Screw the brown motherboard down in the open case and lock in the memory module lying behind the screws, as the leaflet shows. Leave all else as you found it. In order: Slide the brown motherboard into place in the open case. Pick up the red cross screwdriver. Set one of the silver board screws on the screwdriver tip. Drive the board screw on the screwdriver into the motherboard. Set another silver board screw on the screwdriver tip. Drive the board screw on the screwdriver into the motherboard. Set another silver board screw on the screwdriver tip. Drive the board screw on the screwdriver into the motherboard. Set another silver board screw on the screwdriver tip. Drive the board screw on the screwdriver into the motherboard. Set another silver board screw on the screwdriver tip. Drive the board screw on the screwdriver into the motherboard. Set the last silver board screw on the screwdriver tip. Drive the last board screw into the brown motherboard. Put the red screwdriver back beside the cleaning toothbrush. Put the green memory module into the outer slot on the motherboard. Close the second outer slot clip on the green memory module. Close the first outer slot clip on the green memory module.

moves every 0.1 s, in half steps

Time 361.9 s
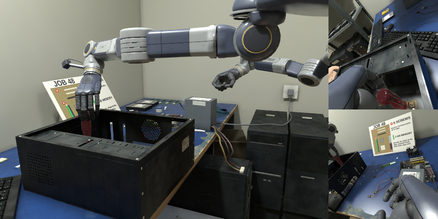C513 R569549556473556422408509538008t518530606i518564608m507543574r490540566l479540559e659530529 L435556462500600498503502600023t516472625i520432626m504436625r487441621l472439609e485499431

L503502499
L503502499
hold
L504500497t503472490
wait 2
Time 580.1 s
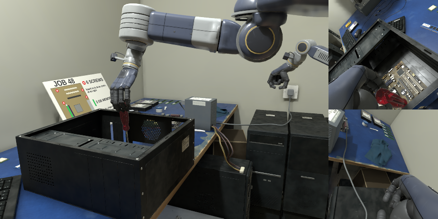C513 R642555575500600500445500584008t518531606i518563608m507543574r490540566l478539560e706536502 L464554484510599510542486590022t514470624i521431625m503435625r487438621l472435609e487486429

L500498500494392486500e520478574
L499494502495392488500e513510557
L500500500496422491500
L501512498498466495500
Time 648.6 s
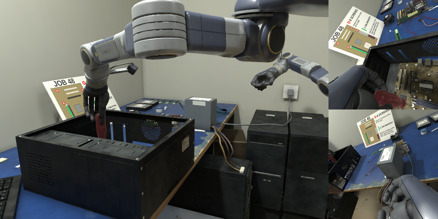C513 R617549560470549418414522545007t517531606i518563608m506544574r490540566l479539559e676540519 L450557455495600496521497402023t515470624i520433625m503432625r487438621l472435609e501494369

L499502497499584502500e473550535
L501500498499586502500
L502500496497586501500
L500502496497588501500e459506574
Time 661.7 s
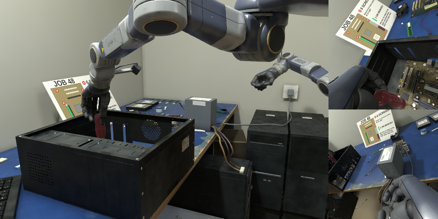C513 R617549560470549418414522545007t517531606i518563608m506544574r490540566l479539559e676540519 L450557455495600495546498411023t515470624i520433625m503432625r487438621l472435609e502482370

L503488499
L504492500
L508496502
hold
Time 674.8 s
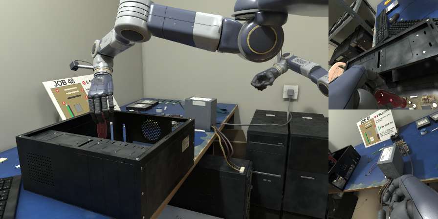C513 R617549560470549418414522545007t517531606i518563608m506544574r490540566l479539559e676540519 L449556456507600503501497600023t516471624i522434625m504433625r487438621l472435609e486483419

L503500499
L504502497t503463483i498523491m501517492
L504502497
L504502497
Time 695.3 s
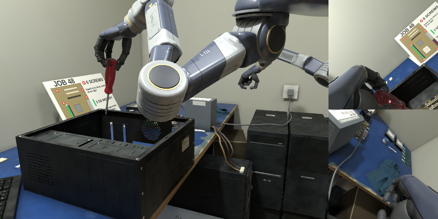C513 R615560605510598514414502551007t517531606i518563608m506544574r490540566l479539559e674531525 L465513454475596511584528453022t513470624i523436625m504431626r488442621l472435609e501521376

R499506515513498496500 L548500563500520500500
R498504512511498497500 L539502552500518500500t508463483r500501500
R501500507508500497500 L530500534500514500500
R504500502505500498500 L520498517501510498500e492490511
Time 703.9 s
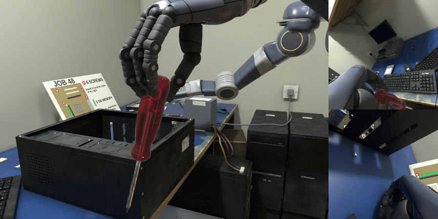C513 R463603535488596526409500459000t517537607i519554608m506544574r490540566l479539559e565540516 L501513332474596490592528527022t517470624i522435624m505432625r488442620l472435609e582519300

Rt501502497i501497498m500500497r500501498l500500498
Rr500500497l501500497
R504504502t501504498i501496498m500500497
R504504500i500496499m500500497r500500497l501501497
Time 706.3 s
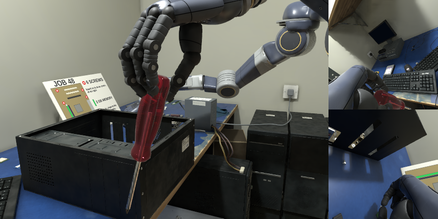C513 R464592536489596525409500459000t517537606i519554608m506544567r490542560l478541555e568539519 L501513332474596490592528527022t516470624i521435624m503433625r488442620l472435609e582519300

hold
R503498499
R507494499493506496500 L507498513496508498500
R515488497480518492500 L514498534490520497500
R522484498469526486500 L521498559483532493500
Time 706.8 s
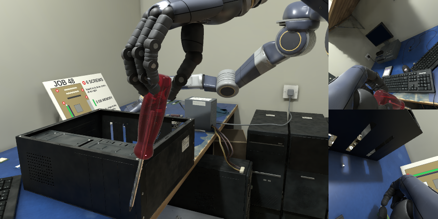C513 R465591535493598518406500465000t517537606i519554608m506544567r490542560l478541555e567538520 L502513336475596488594527520022t516470624i521435624m503433625r488442620l472435609e581519300

R523484499465530484500 L527498577478544491500e478474495
R524484497465530484500 L531498588475550492500e470468498
R524484497465530484500 L532498591475552492500e459466501
R524484497467530485500 L532498591474554489500e448460505
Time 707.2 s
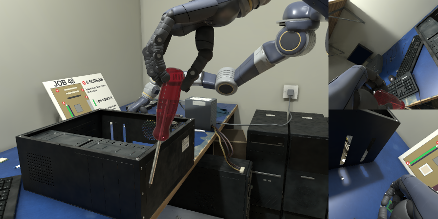C513 R471588533506599492401505487000t517537606i519554608m506544567r490542560l478541555e567536521 L508513354475595480596521480022t516470624i521435624m503433625r488442620l472435609e574512300

R524486497467528485500 L533500592474554489500e441454510
R526486498465528484500 L533500592474552489500
R526486498466530482500 L533500589474552489500
R524486497470530480500 L533500589475554492500
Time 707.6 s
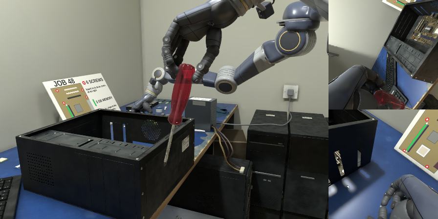C513 R476584532513593464402517507000t517537606i519554608m506544567r490542560l478541555e567535523 L514513374473592470580504441022t516470624i521435624m503433625r488442620l472435609e559501304

R527486496471530478500 L533500592475554492500
R527486496472530476500 L535504593476552494500e420446558
R527486496472528476500 L537510594475552500500e425450562
R527486496472528476500 L539512595475554505500e425456574
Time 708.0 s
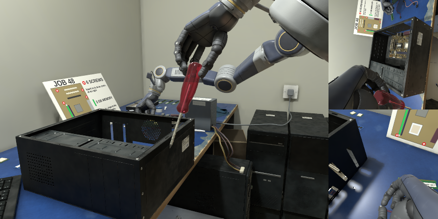C513 R481581530518579442410537523000t517537606i519554608m506544567r490542560l478541555e568534524 L521514394463586465550487414022t516470624i521435624m503433625r488442620l472435609e542489316

R527486496472530476500 L539514595477554506500e432458584
R528488494472530476500 L540514593477554506500e438462589
R529488492472528476500 L538514592477554506500e446466598
R529488492473528474500 L538514592477554506500e454470600
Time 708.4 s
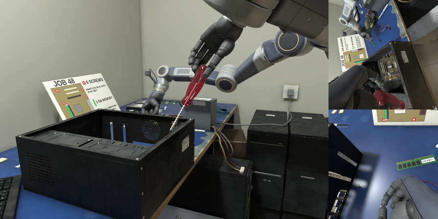C513 R487578528515561422425558531000t517537606i519554608m506544567r490542560l478541555e569534525 L528517416445577469512470405022t516470624i521435624m503433625r488442620l472435609e528480337

R529486492475528471500 L538514592477556506500
R529486492477528470500 L538514592478556507500
R527486492478526468500 L537516589478554507500
R530486491478526468500 L537520589479552509500e488490600
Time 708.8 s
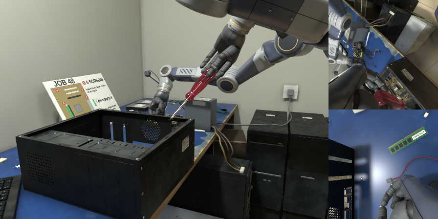C513 R492575527508543410448579533000t517537606i519554608m506544567r490542560l478541555e571534526 L535521437431570481475453416022t515470624i521435624m503432625r488442620l472435609e521475362

R531486489478526468500e510500507 L537524589484552514500
R531488489478526468500 L538526587486552518500
R530486491476526467500 L537528585486552518500
R530484491478526468500 L534530586487552516500
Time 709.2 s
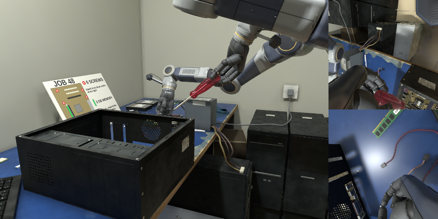C513 R498571525497526403476594526000t517537606i519554608m506544567r490542560l478541555e574536527 L543526458419559503452438438022t515470624i521435624m503432625r488442620l472435609e522475384

R529484488479524467500 L534530586487552516500e517512579
R530486486481524463500 L534530586488552519500e522510575
R532484487484522462500 L533528587488552519500e522518570
R531484489484520462500 L530528585487550516500e523520564
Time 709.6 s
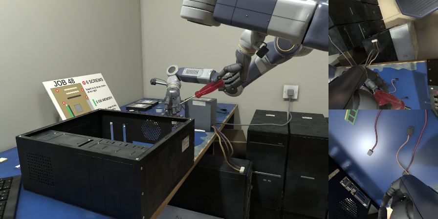C513 R504568523484514402507599513000t517537606i519554608m506544567r490542560l478541555e577539527 L550533479418550530442425467022t515470624i521435624m503432625r488442620l472435609e526478402

R529484488485520460500e509496509 L523528582487546516500e525520556
R530484486485520460500i501496498e524488524 L505528568492536511500e517524541
R531482489482520461500t501501500i501497498e533478533 L481528549497520505500e504524518
R528484490483520464500e531476532 L468524531499508502500
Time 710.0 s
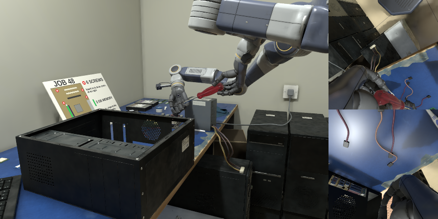C513 R510565521472509404537593497000t518537606i519553608m506544567r490542560l478541555e582537531 L551540496424545547443418488022t515470624i521435624m503432625r488442620l472435609e530482411

R523486490487518468500t500502500i500497498e526480525 L470518518
R518490491491512477500t500503499i500496498m500500499r500500499l501500499e517486515 L479510509
R510494494t500504499m500500498e503492506 L493502501502500501500
Rt500503499r500501498l501500498
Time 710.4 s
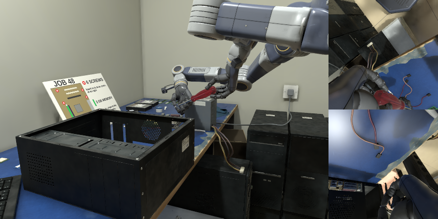C513 R513563520464508407552585487000t518537606i519553608m506544567r490541559l479541554e587535535 L546543499425545548444418489022t515470624i521435624m503432625r488442620l472435609e530484412

Rt500502499i501497498r500500499l500500499 L502498496
Rm500500501r500500501l500500501
R502498496500500500500m500500502
hold
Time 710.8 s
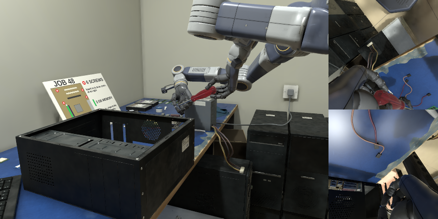C513 R513563520464508407552585487000t518537606i519553608m507544567r490542559l478541554e587535535 L546543499425545548444418488022t515470624i521435624m503432625r488442620l472435609e530484412

L503498495
R503498499
hold
hold
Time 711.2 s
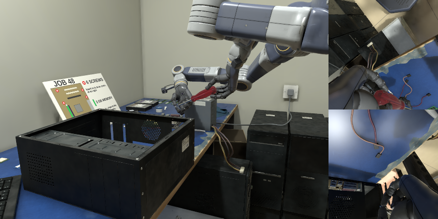C513 R513563520464508407552585487000t518537606i519553608m507544568r490542560l478541554e587535535 L546543499425545548444418488022t515470624i521435624m503432625r488442620l472435609e530484411

R502498496 L502498496
R502498496500502500500
R502498496504510500500e517500507
R504496497510518498500
R506496497513522498500e541508508 L504498500
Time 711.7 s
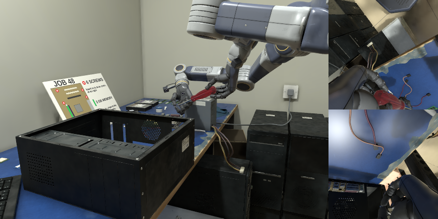C513 R513563520458511410551585486000t518537606i519553608m507544568r490542560l478541554e591536536 L546543499425545548444418488022t515470624i521435624m503432625r488442620l472435609e530484411

R505496496513522498500
R504496497510522498500
R504498497510522498500 L502498496
R504498497513522498500
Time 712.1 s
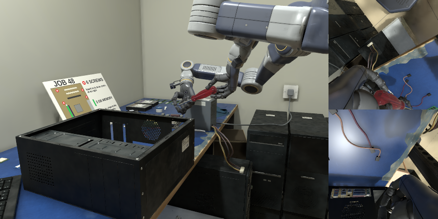C513 R513563520443519420550585485000t518537606i519553608m507544568r490542560l478541554e600539536 L546543499425545548444418488022t515470624i521435624m503432625r488442620l472435609e530484412

R502496496511520497500 L503498499
R503498495505512498500
R502498496502504501500 L504498497
hold
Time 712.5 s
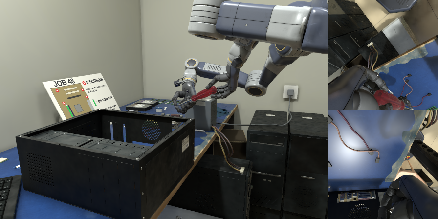C513 R512563520436524427550585484000t518537606i519553608m507544568r490542560l478541554e603541535 L547542499425545548444418488022t515470624i521435624m503432625r488442620l472435609e530484412

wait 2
R504498497
hold
L501498498
L500498500
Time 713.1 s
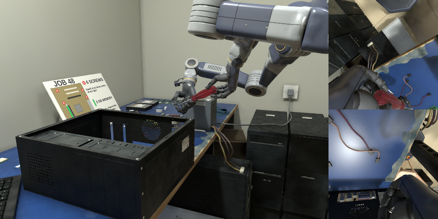C513 R513563520436524427550585484000t518537606i519553608m507544568r490542560l478541554e603541535 L546542500425545548444418488022t515470624i521435624m503432625r488442620l472435609e530484412

L497500501
hold
hold
Lt502463482m503518492
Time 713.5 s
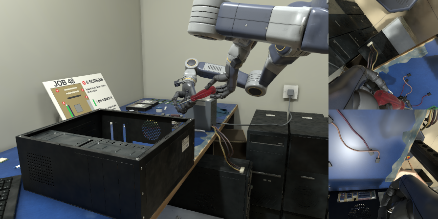C513 R512563520436524427550585484000t518537606i519553608m507544568r490542560l478541554e603541535 L546543500425545548444418488022t515470624i521435624m503432625r488442620l472435609e530484412

hold
hold
L497500501t505464483i498520492m500518493
L494502503
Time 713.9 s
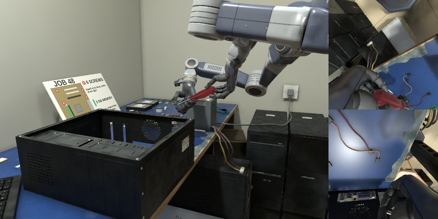C513 R513563520436524427550585484000t518537606i519553608m507544568r490542560l478541554e603541535 L545543500425545548444418488022t511470623i522435624m505430625r488441620l472435609e530485412

Lt508464483r500501500
L499500497
Lt509464483m501520492
Lr500499500
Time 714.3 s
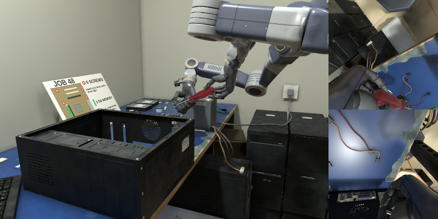C513 R512563520436524427550585484000t518537606i519553608m507544568r490542560l478541554e603541535 L545543501425545548444418488022t512470624i521435624m505431625r488442620l472435609e530485412

hold
hold
L507496495t508463483m500519492r500501500
L510494494
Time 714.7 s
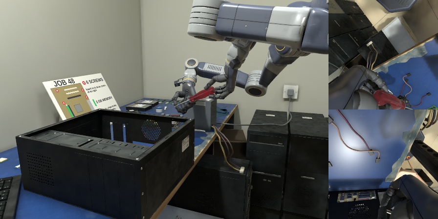C513 R512563520436524427550585484000t518537606i519553608m507544568r490542560l478541554e603541535 L545543500425545548444418488022t513470624i521435624m505431625r488441620l472435609e530485412

L513494498
L511498501t508463483r500499501
L506500501
L503500499r500497501
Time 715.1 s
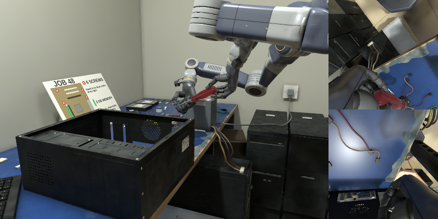C513 R513563520436524427550585484000t518537606i519553608m507544568r490542560l478541554e603541535 L547543501425545548444418488022t516470624i521435624m504432625r488441621l472435609e531485413

hold
hold
L501496498r500501499
L500494500
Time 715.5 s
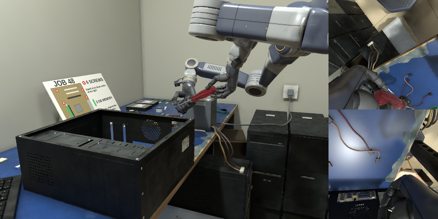C513 R512563520436524427550585484000t518537606i519553608m507544568r490542560l478541554e603541535 L546543501425545548444418488022t516470624i521435624m504432625r488440621l472435609e531485413

Lr500503499
hold
L498500499
L494502499i499520493r500499501
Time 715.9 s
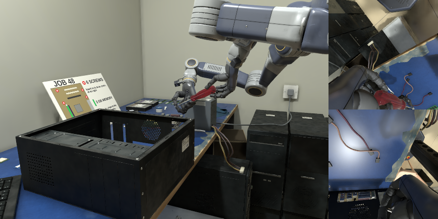C513 R512563520436524427550585484000t518537606i519553608m507544568r490542560l478541554e603541535 L546543502425545548444418488022t516470624i521435624m504432625r488442620l472435609e531485413

L496502500
Lt504463482r500497501
hold
hold
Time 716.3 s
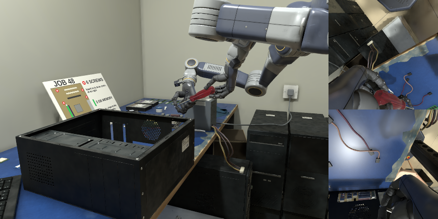C513 R512563520436524427550585484000t518537606i519553608m507544568r490542560l478541554e603541535 L545543502425545548444418488022t516470624i522435624m504432625r488439621l472435609e531485413

Rt500501499i500499499 Lr500501499
Rt501500500i500500501
Rt500498500i500502500 Lr500503499
Rt500497500i500503500
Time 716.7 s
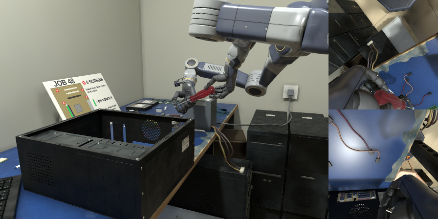C513 R512563520436524427550585484000t518536606i519554608m507544568r490542560l478541554e603541535 L545543502425545548444418488022t516470624i522435624m504432625r488441620l472435609e531485413

Rt500495500i500504499
Rt500494501i499508500m500500503r500500502l500500502 Lr500499501
Rt500497500m500500505r500500503l501498503
Ri499505500m500500505 Lr500497501
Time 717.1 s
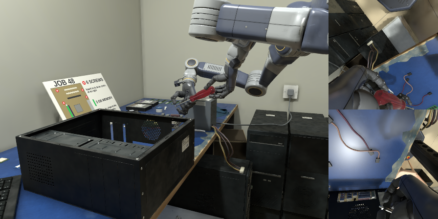C513 R512563520436524427550585484007t518530607i519562608m507544571r490541562l479540557e603541535 L545543502425545548444418488022t516470624i522435624m504432625r488441621l472435609e531485413

Ri499502500r500500502l501499503
Rm500500502r500500502l500500502
Lt504464483r500501499
Rr500500502l500500501
Rr500499501 Lr500503499
Rr500499501
Rr500499501
Lr500499501
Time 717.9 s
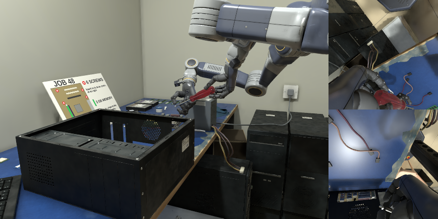C513 R512563520436524427550585484008t518531606i518563608m507544574r490540566l479539559e603541535 L545543502425545548444418488022t516470624i522435624m504432625r488441621l472435609e531485413

hold
R500498496 Lr500497501
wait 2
Lt503464483r500501499
hold
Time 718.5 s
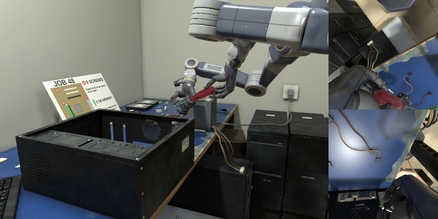C513 R512563520436524427550585484008t518531606i518563608m507544574r490540566l479539559e603541535 L545543502425545548444418488022t516470624i522435624m504432625r488439621l472435609e531485413

R505498498 L505496494
R513494509 L518486482501498498500r500503499
R521490520 L526474471505492496500
R527488526 L505460455513472489500
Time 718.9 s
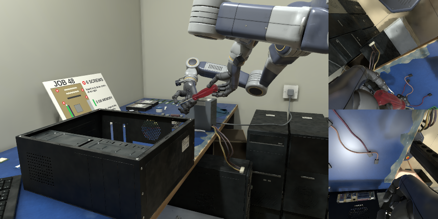C513 R514562522436524427550585484008t518531606i518563608m507544574r490540566l479539559e605541536 L548541500425546547443419487022t516470624i522435624m504432625r488441620l472435609e530484412

R527488526e517488511 L478450443521450477500r500499501e477478450
R521490520 L457448439526440471500e473480439
R516494513 L450448440526436471500r500497501e472488433
R511496506 L450450440526436471500e474494432
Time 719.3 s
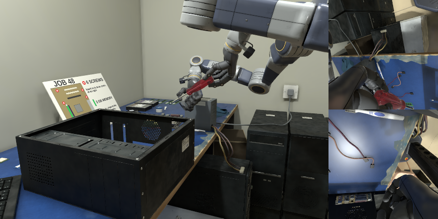C513 R519560528436524427550585484008t518531606i518563608m507544574r490540566l479539559e608539537 L540529485420555522443437447022t516470624i522435624m504432625r488441621l472435609e524480398

L449452442528436472500e478494430
L447456441530436473500r500501500e482496427
R501496498 L446462438533438472500e483506424
L447466437534438473500e486508418
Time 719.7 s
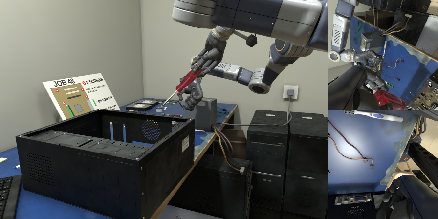C513 R520560528436524427550585484008t518531606i518563608m507544574r490540566l479539559e608539537 L528521472429570499466465413022t516470624i522435624m504432625r488440621l472435609e520480382

L446470436534438473500r500499500
L444470435534440475500
L444472435534440475500
L445478433536440474500m501519491r500501500
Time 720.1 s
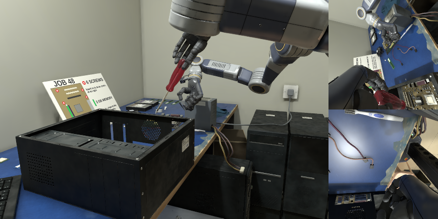C513 R520560528436524427550585484008t518531606i518563608m507544574r490540566l479539559e608538537 L516515457448585491507494400022t516470624i522435624m504432625r488440621l472435609e519484364

L443484432540440476500e509530417
L442490429542442477500
R502498496 L443494427541442478500r500499500
L445496428541442478500
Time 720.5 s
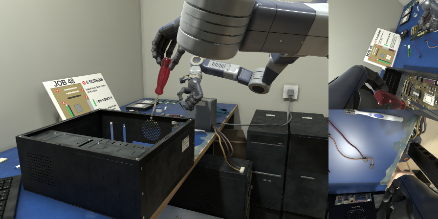C513 R520560528436524427550585484008t518531606i518563608m507544574r490540566l479539559e608539537 L504513442468595501551518416022t516470624i522435624m504432625r488441621l472435609e522493345

L443500436539442477500
L436524471517444471500t504463483r500501500e498514499
L433550508496448464500
L446560526488444467500
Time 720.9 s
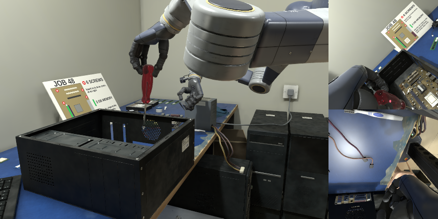C513 R520560527436524427550585485008t518531606i518563608m507544574r490540566l479539559e608538537 L490519435488599505585513449022t516470624i522435624m504432625r488440621l472435609e522497345

L463560528489436474500r500499500
L483550516493430487500e482488583
L498542504497428496500e488496570
L504536497499426502500r500501500e492506572
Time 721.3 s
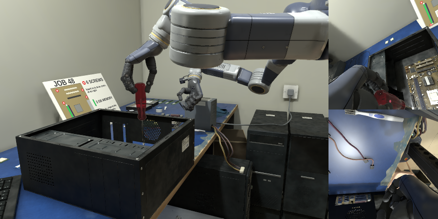C513 R519560528436524427550585484008t518531606i518563608m507544574r490540566l479539559e608539537 L485531439501600498600499498022t516470624i522435624m504432625r488440621l472435609e518496362

L504536497499424502500e495506574
L503536499498424499500e500480570
L500534500498424499500t504464483r500499500e504456565
L501528498499424502500e510450564
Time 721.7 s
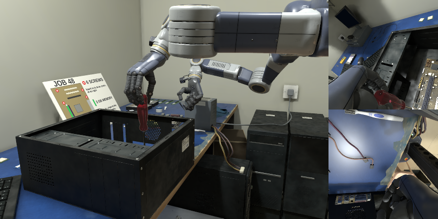C513 R519560528436524427550585484008t518531606i518563608m507544574r490540566l479539559e608538537 L485539439502600498584500554022t516470624i522435624m504432625r488441621l472435609e517492377

L502524496502426501500e513456566
L502520496500426500500r500501500e518464570
L500518496500424500500e521474572
L500516496502424501500e519496564
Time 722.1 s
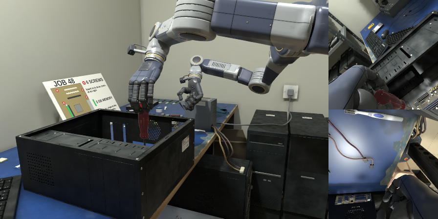C513 R520560528436524427550585484008t518531606i518563608m507544574r490540566l479539559e608539537 L485545439502600499540500591022t516470624i522435624m504432625r488440621l472435609e521484391

L501516498502432501500t505463483r500499500e517514554
L502510496500460500500e510514537
L502500496500486500500e505506516
Lr500501500
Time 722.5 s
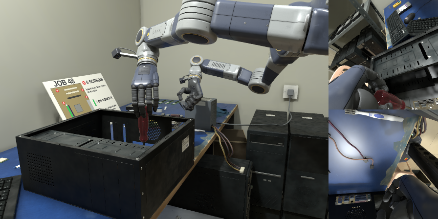C513 R519560528436524427550585484008t518531606i518563608m507544574r490540566l479539559e608539537 L485547439502600500508500600022t516470624i522435624m504432625r488440621l472435609e523486399

hold
L502498496500502500500
L502500496r500499500
L502510496
